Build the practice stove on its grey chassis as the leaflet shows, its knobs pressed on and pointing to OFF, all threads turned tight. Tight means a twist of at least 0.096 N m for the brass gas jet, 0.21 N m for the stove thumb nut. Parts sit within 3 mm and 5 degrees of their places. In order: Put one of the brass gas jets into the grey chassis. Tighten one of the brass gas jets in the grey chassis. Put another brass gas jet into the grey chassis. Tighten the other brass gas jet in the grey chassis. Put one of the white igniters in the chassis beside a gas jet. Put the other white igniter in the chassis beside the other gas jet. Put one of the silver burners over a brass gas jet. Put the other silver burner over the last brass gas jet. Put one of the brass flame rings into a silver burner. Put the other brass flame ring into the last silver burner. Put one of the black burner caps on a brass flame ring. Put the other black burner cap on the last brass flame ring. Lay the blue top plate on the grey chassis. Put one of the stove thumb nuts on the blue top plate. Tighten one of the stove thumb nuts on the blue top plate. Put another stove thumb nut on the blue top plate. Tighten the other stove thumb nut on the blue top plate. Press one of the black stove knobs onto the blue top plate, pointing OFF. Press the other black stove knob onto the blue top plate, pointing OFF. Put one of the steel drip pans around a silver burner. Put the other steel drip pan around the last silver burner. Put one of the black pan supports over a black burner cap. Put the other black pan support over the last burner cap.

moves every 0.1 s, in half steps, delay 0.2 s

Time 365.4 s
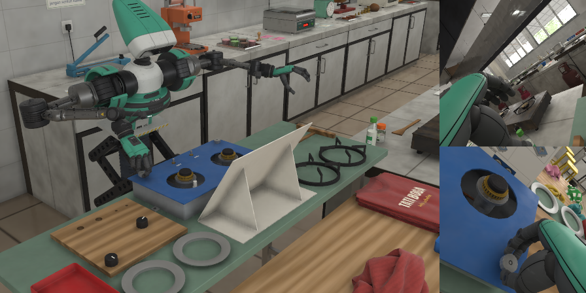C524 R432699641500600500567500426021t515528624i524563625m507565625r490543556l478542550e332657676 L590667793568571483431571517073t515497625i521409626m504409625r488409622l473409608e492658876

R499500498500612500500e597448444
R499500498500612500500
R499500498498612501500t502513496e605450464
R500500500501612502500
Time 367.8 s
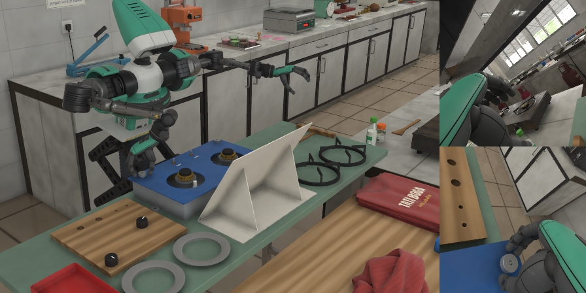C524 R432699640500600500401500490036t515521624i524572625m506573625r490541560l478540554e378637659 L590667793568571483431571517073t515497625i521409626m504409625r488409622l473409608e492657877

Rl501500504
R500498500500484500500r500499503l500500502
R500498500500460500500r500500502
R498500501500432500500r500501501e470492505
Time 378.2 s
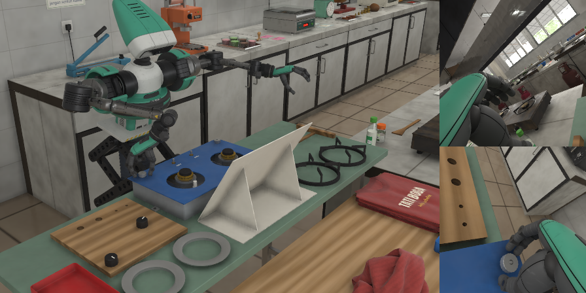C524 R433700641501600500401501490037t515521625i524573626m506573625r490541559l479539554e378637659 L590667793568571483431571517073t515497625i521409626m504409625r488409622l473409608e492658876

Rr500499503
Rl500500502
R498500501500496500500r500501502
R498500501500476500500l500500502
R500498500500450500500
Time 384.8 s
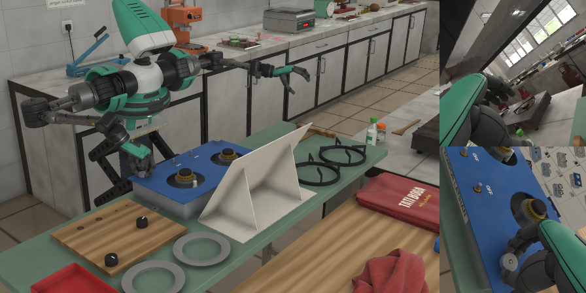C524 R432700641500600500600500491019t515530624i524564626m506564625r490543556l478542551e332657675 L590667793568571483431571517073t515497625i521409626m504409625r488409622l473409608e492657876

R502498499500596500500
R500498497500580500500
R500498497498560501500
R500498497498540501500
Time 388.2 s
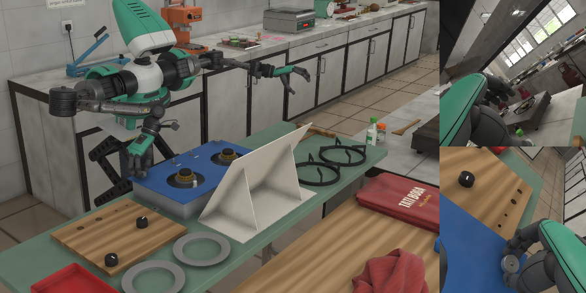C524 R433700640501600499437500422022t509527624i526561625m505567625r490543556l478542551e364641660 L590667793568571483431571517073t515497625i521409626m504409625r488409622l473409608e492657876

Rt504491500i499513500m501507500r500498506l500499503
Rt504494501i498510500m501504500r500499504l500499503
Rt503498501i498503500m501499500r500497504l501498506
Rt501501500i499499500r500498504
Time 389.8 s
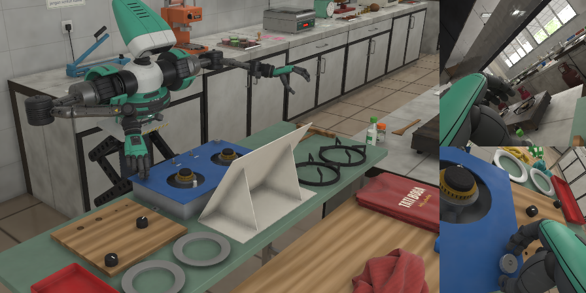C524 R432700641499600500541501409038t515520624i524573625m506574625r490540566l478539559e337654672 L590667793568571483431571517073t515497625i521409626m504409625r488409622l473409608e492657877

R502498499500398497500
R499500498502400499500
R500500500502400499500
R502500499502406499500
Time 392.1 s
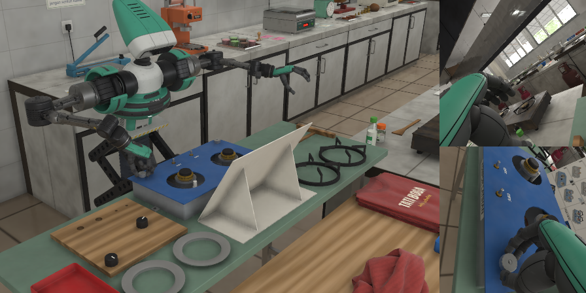C524 R432700640500600500594500534021t515528624i524565625m506564625r490540565l479539559e339653670 L590667793568571483431571517073t515497625i521409626m504409625r488409622l473409608e492657876

R498498501500516500500m499488495r500500497
R498498501500524500500l500500498
R500498500500530500500r500500497l500500498
R500498500500532500500
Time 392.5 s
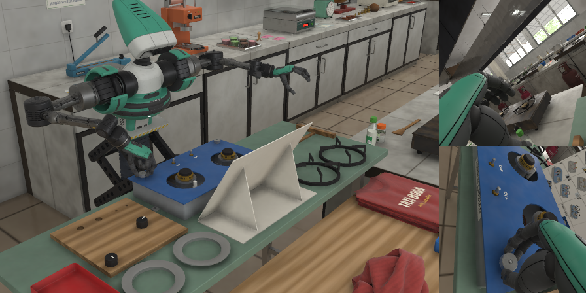C524 R432700640500600501596500527019t514530624i525565625m506563625r490540561l479539555e338654671 L590667793568571483431571517073t515497625i521409626m504409625r488409622l473409608e492657876

R500498500497532500500r500501497l500501498
R500498500497532500500t508528489i496484495m499485494e486516514
R500498500500530500500t510532486i496483493m499483492
R500498500500528500500t512535484i496481493m499481491r499501499l500501499
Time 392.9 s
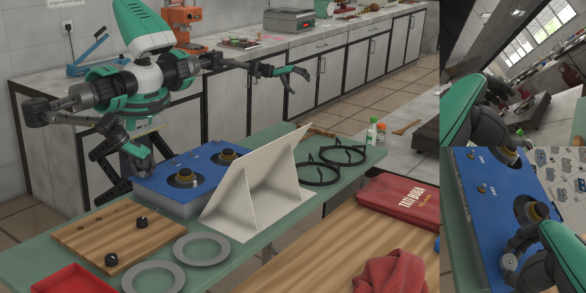C524 R432700641500600500600500504018t510530623i525563625m506563625r491540558l479540553e334656674 L590667793568571483431571517073t515497625i521409626m504409625r488409622l473409608e492657876

R500498497500526500500
R500498497500524500500t515535483r500501499l500501499
R499498498500522500500r500501499l500501499
R500498500500520500500
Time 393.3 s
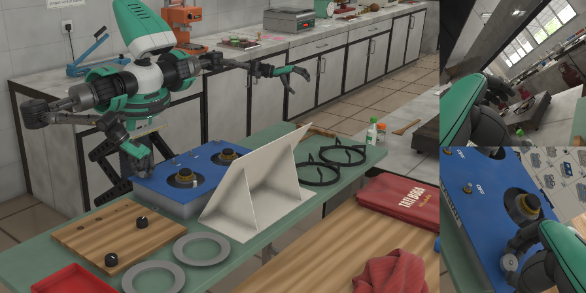C524 R432700641501600500599500485016t508531623i525562625m505563625r490541557l478541552e332658676 L590667793568571483431571517073t515497625i521409626m504409625r488409622l473409608e492658876

R501498502500520500500t516534484i495480492m501485493r500501499
R501498502498520501500
R501498502498518501500t517535483i496480491m501486493
R498498501498518501500
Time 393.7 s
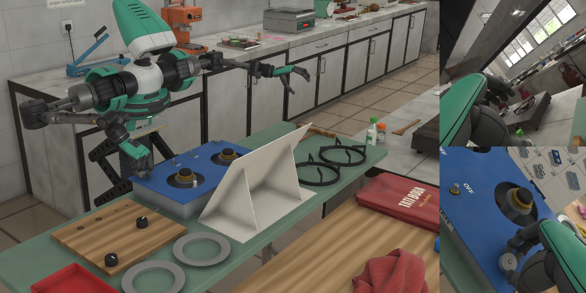C524 R432700640501600500596499473015t508532623i525563625m504560624r490542556l478542551e331658677 L590667793568571483431571517073t515497625i521409626m504409625r488409622l473409608e492658876

R498498501500518500500t519535483
R500498503500516500500
R501498504500514500500t520534483i494479491
R503498503500514500500e503504500
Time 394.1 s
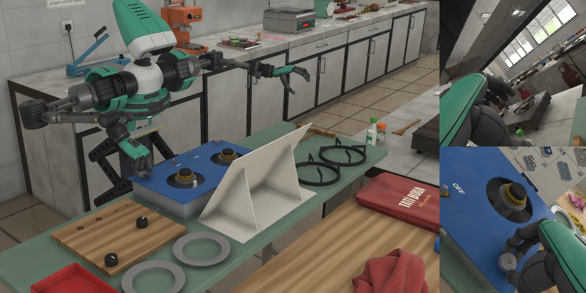C524 R432700640501600500592499460014t507532622i527562625m505560624r490543556l478542551e330658677 L590667793568571483431571517073t515497625i521409626m504409625r488409622l473409608e492658876

R501498502501514502500t522535483i493479491
hold
R500498503498506501500
Rt521534482m500490495
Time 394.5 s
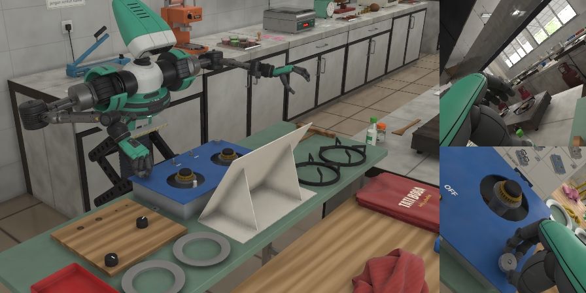C524 R432700640501600500588499453014t507533622i525563625m505559624r490543556l478542551e330659678 L590667793568571483431571517073t515497625i521409626m504409625r488409622l473409608e492657876

hold
Rt514528487i499480492m500499499
Rt506511497i500492498m500501501
Rt500499500i499500500m500502501
Rt500498500i499500500m500503501
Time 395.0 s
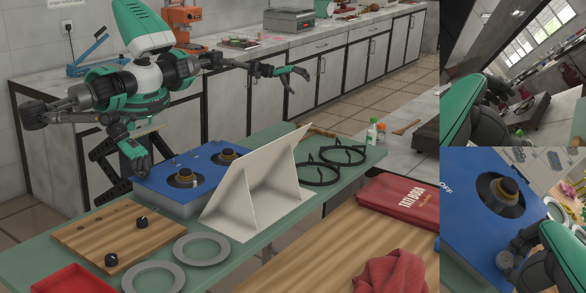C524 R431700639501600499587499451009t512534622i522565625m505551620r490543556l478542551e330659678 L590667792568571483431571517073t515497625i521409626m504409625r488409622l473409608e492657876

R506498510t501498500i499501500m500504501
Rt501498500i500501500
Rt502494501i500504500m500510502r500500501l500500501
Rt504488501i501511499m501520503r500500503l500498504
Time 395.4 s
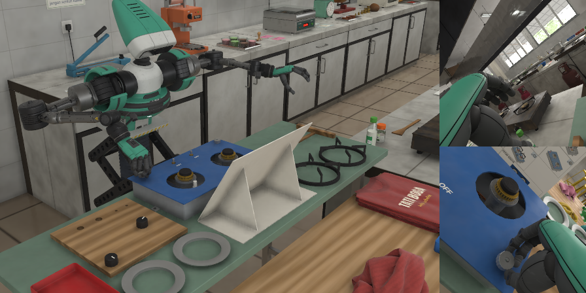C524 R431700639501600499587499451013t510531623i522567626m505552620r490543556l478542551e330659678 L590667793568571483431571517073t515497625i521409626m504409625r488409622l473409608e492657876

Rt504490501i501509499m501525504r500497505l500499503
Rt503495501i501504500m502523504r500498506l501498505
Ri501498501m501505502r500499503l500500503
Ri501496500m500496500r500500502l500500503
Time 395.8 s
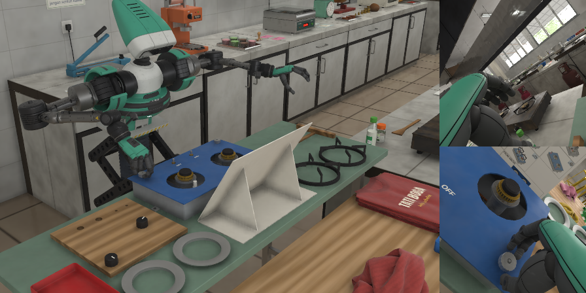C524 R432700640501600500587499451037t513521624i522576625m505571623r490542559l478540554e330659678 L590667793568571483431571517073t515497625i521409626m504409625r488409622l473409608e492657877

Rm500494500r500500502l500500502
hold
Rr500500502
Rr500500502l501500501
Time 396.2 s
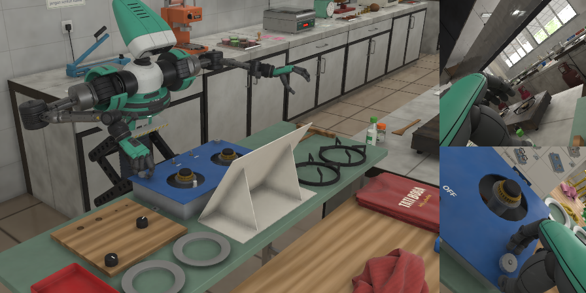C524 R432700641500600500587499451040t515520624i524574625m506575625r490540562l478540557e330659678 L590667793568571483431571517073t515497625i521409626m504409625r488409622l473409608e492657877

hold
R500498500t500498500i500503500m500503500
R500486500t500492500i500508500m500508500l500499501
R500474500
R500466500
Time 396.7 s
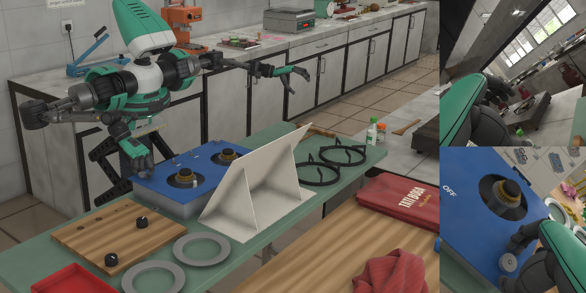C524 R432699641500600500587499451041t515519624i524575625m506575625r490540566l479540559e330659678 L590667793568571483431571517073t515497625i521409626m504409625r488409622l473409608e492657876

R503464497
R511464483501502502500
R522466461500506500500
R537480438500508500500
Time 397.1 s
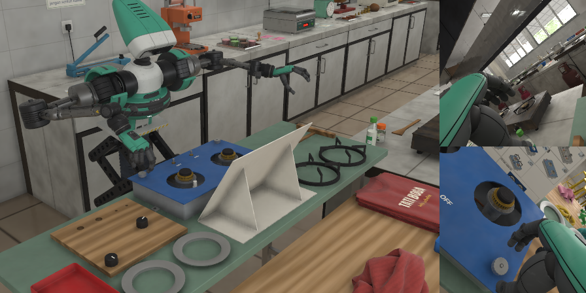C524 R433692640500600500587500451054t515512624i524581625m506581625r490540566l479539560e331658677 L590667793568571483431571517073t515497625i521409626m504409625r488409622l473409608e492657876

R546500422500508500500
R551514415500510500500
R550520413500510500500e564464462
R547524416499508498500e567466467
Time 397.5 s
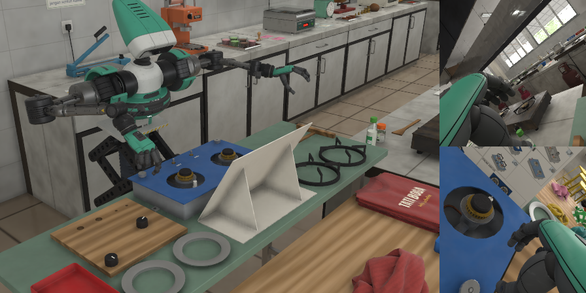C524 R441690626500600500584500446054t515512624i524581625m506582625r490540566l479539560e340651670 L590667793568571483431571517073t515497625i521409626m504409625r488409622l473409608e492657877

R545522423499508498500e565472472
R535520439497508500500e556482479
R525514455497506500500e542490485
R514506473e522494492
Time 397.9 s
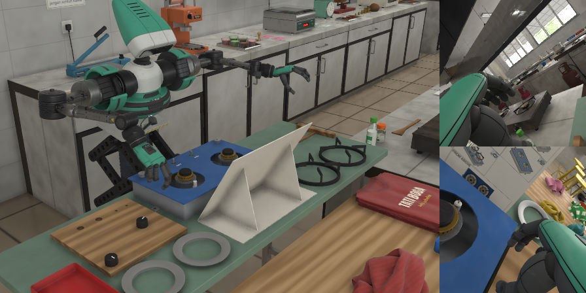C524 R451694610500600501581501441054t515512624i524581625m506582625r490540566l479539560e354644663 L590667793568571483431571517073t515497625i521409626m504409625r488409622l473409608e492657877

hold
hold
hold
B500499500
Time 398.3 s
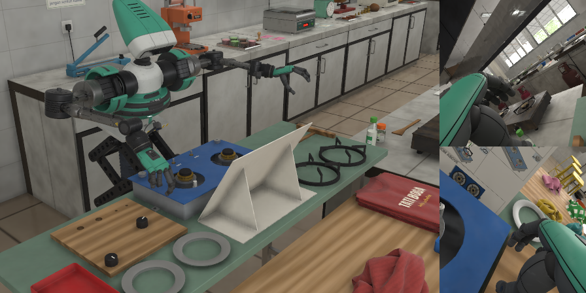C524 R453695605500600500580500440054t515512624i524581625m506582625r490540566l479539560e360643661 L590667793568571483431571517073t515497625i521409626m504409625r488409622l473409608e492657876

B502495500
B505485500
B509473500
B513462499
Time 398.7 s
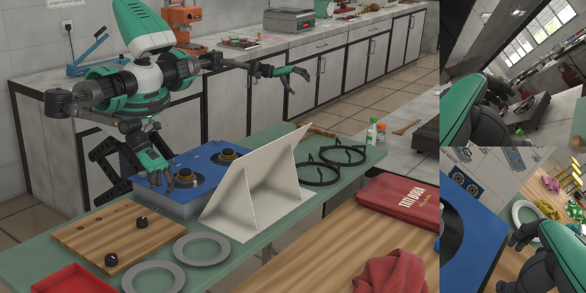C524 R453695605500600500580500440054t515512624i524581625m506582625r490540566l479539560e360643660 L590667793568571482431571517073t515497625i521409626m504409625r488409622l473409608e492657876

B516453499
B519446499
B521441500
B522438500
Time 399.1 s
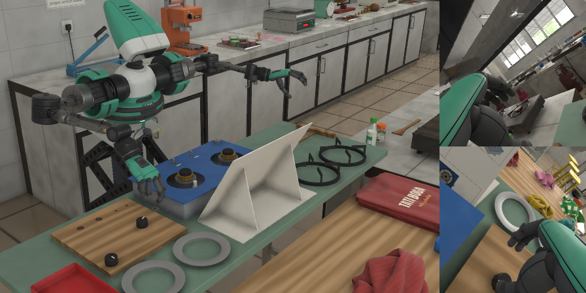C524 R446695587500600500580500440054t515512624i524581625m506582625r490540566l479539560e354643646 L583667775568571482431571517073t515497625i521409626m504409625r488409622l473409608e486657861

B521436499
B521437499
B520441499
B518447500
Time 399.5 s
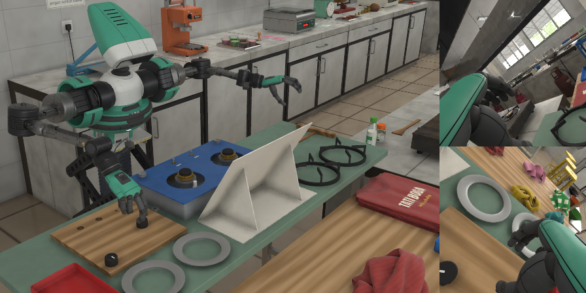C524 R435695561500600500580500439054t515512624i524581625m506582625r490540566l479539560e344643621 L573667748568571482431571517073t515497625i521409626m504409625r488409622l473409608e476657836

B515455500
R502496506 B512464500
B509475499
B505486499
